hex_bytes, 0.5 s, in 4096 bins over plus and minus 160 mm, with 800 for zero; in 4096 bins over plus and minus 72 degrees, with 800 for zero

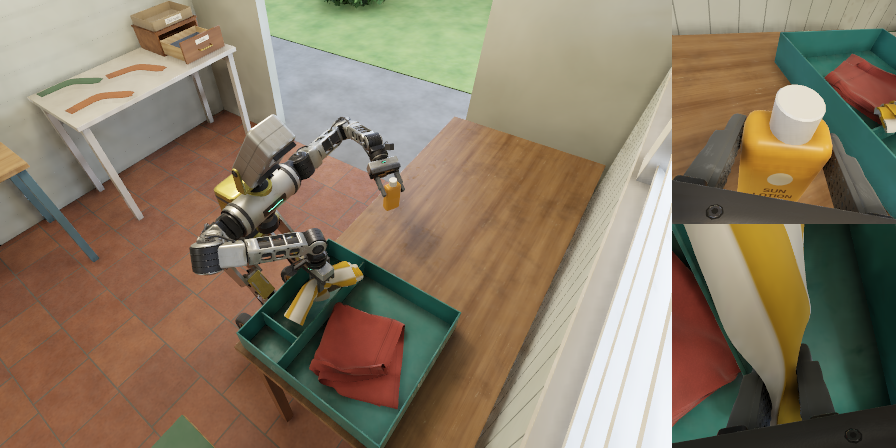R -113 1051 685, -4 100 -6, -71 1 70, 19. L 155 955 1014, 30 41 -86, -94 0 -33, 60. Base. Camera 1180, -4 74 67, 100 5 0

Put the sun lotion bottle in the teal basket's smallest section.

7F083A9357CE7E67FEE1280080080080080080080B800800800
